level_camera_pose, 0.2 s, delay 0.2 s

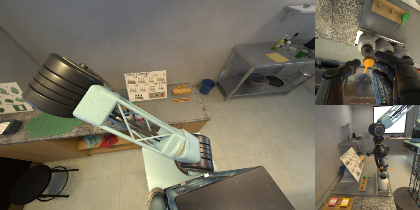R -378 697 461, 16 97 -17, 91 -8 40, 44, tips 0 -32 176, 30 29 177, 0 36 178, -30 28 177. Base. Camera 940, 0 81 58, 100 0 0
R405674365516597483591492540044t500500500i500500500m500500500r500500500 B500500500

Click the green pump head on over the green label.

R409667372514598485592493539047t500496500i500505501m500498500r500505501
